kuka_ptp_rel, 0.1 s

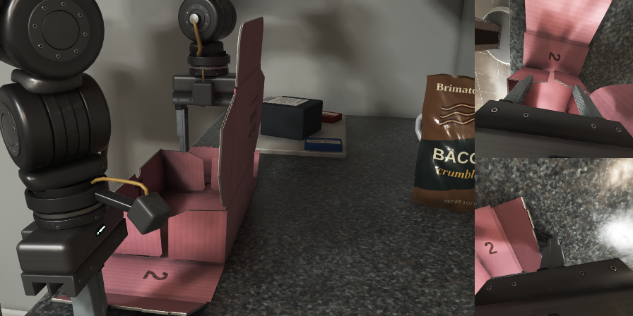R joints 95 39 -122 102 -58 -5 -39, 518 -307 24, 8 2 -100, 17 -99 -1, 0. L joints 98 14 -110 108 -70 1 102, 466 104 88, 1 -1 -100, 99 15 0, 79. Torso joints 842. Base. Camera 787 -646 333, -32 89 -31, 94 34 0

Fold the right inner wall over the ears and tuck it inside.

R: PTP_REL {A1 0.07, A2 0.16, A3 1.00, A4 1.18, A5 0.47, A6 0.49, A7 0.79}
L: GRIP(79.2)
